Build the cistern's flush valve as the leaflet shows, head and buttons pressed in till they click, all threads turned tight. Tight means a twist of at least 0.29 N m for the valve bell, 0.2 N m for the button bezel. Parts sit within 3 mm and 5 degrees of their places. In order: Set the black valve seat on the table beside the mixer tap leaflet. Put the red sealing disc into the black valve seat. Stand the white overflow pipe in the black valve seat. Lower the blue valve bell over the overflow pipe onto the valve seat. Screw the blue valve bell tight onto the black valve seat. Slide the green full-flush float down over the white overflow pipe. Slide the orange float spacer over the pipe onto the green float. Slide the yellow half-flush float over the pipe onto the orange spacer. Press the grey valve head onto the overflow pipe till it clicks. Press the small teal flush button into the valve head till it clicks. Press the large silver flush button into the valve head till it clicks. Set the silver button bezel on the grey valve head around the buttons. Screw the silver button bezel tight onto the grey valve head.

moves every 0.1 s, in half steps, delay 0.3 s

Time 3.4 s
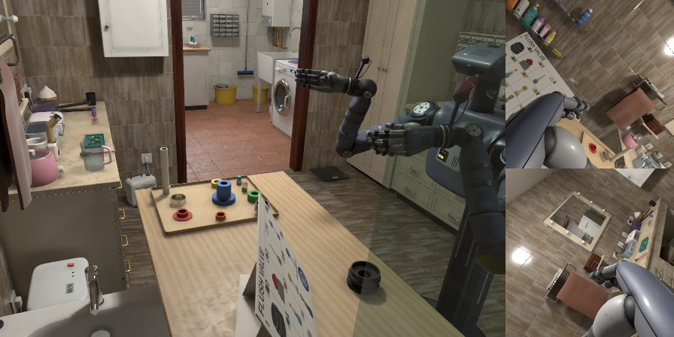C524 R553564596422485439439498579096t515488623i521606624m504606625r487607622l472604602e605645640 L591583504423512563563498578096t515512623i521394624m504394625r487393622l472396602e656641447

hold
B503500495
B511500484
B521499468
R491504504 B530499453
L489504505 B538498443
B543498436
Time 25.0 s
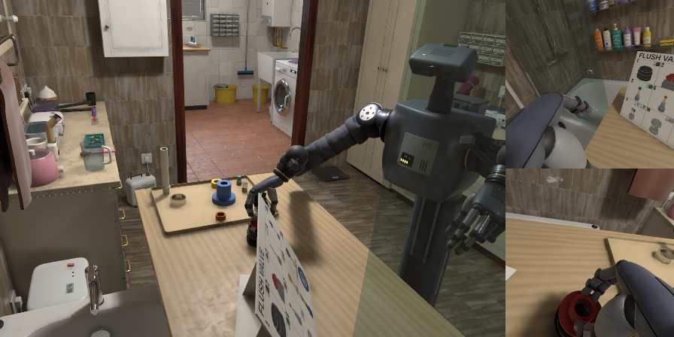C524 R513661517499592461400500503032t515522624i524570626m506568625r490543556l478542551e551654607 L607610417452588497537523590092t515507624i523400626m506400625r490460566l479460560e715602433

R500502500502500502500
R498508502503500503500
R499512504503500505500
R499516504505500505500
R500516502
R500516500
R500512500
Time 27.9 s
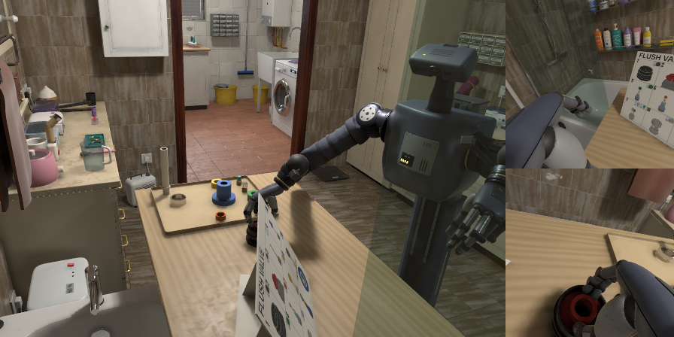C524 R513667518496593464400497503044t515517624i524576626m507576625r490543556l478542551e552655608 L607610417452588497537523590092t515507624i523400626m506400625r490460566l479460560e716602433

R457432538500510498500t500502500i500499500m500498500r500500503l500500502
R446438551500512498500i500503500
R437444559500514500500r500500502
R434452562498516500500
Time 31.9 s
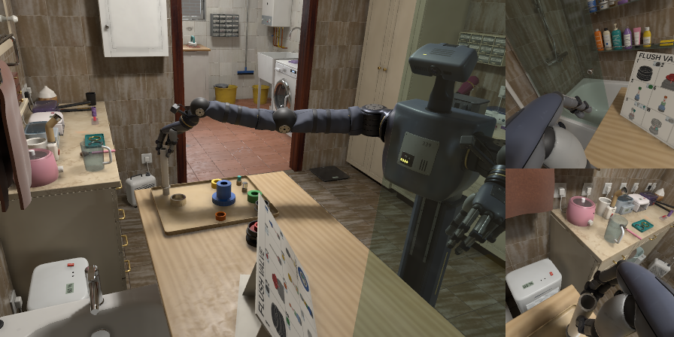C524 R423639589478593470420500560020t515528625i524564626m506563626r490541566l479539559e533607599 L607610417452588497537523590092t515507624i523400626m506400625r490460566l479460560e716602433

Ri499491497r500500497
R500500500t501519494i498490497m500490496r500500497l501501497
R500490500
R500474498r500500497l500500498
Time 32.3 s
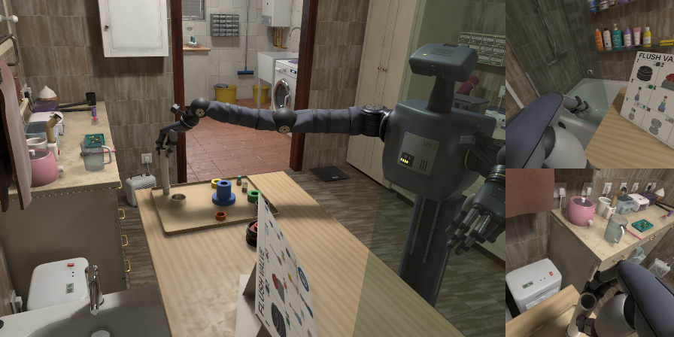C524 R423639589478593470420500560018t516530624i524564625m506563625r490541563l479539557e533607599 L607610417452588497537523590092t515507624i523400626m506400625r490460566l479460560e716602433

R500450498l500500498
R503430497500498500500r500501497l500500498
R514424489500496502500
R526428480500496500500r500501498l500501498
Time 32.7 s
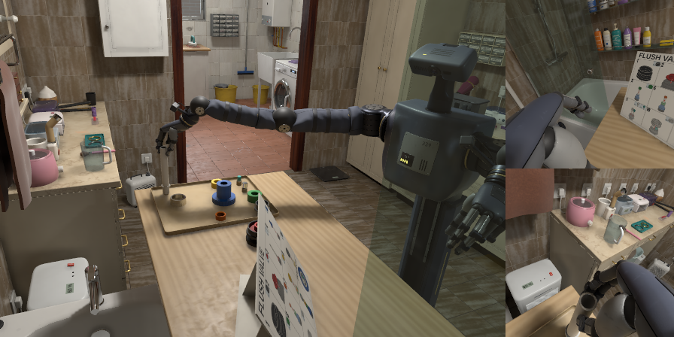C524 R423636589478593470420500560018t515530624i523564625m506563625r490540560l479539554e533602598 L607610417452588497537523590092t515507624i523400626m506400625r490460566l479460560e716602433

R541442471500494500500e499538535 Le502500500
R556452457500490500500r500501498
R570462446500488498500
R577466438500486498500l500501499
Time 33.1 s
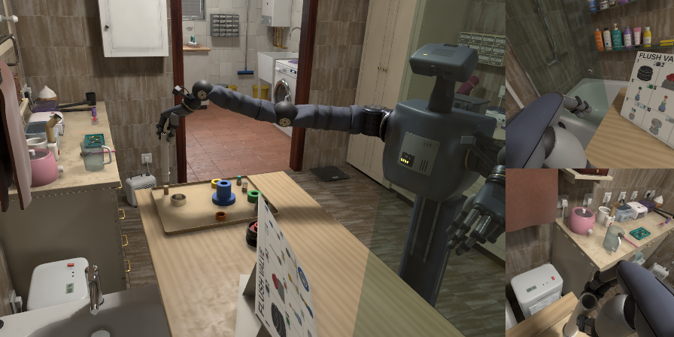C524 R427619586478593469418500558018t515530624i523564625m506562625r490541558l479540552e533603602 L607610417452588497537523590092t515507624i523400626m506400625r490460566l479460560e716602433

R582474435500484498500
R582482435500484498500
R582488435498484498500
R584492433498482498500e505526503
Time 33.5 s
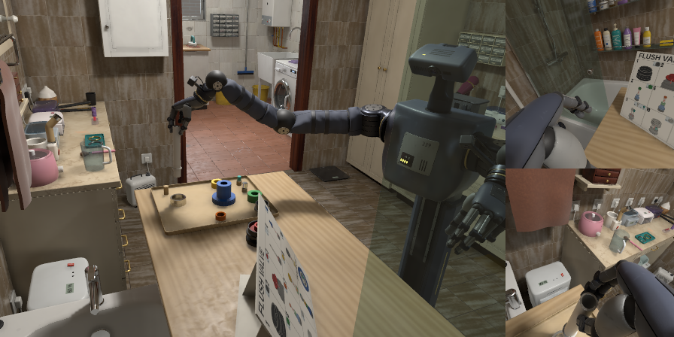C524 R442611573481593468413499550018t515530624i523564625m506562625r490542556l478541551e534613607 L607610417452588497537523590092t515507624i523400626m506400625r490460566l479460560e716602433

R584494433500482498500e503520497
R584496433500482498500e502516489
R583500431500482498500
R582504433500484498500
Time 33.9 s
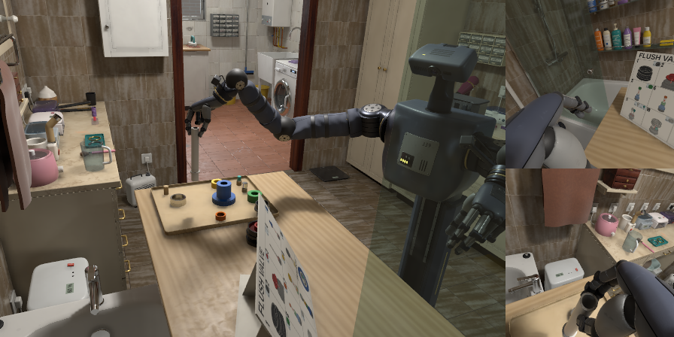C524 R461608559485593465408499539018t515530624i523564625m506562625r490542556l478541551e535619607 L607610417452588497537523590092t515507624i523400626m506400625r490460566l479460560e716602433

R584508433500484498500
R584510433500484498500
R584512433500484498500e500504484
R582516433500486498500e496486501
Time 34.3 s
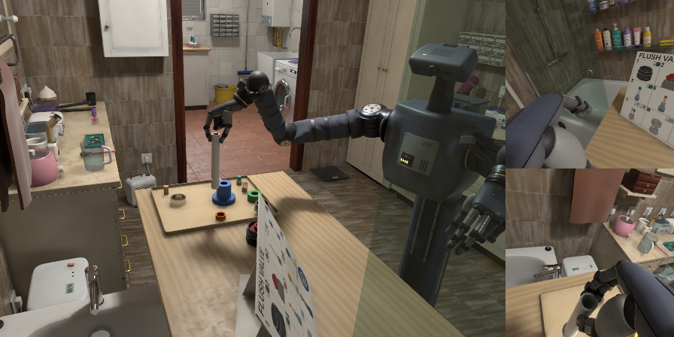C524 R479608544489593464404499527018t515530624i523564625m506562625r490542556l478541551e536623603 L607610417452588497537523590092t515507624i523400626m506400625r490460566l479460560e716602433

R579522438500488500500e495480505
R577528440500490500500e495476503
R566534447500492498500e496478499
R552538458e497484503
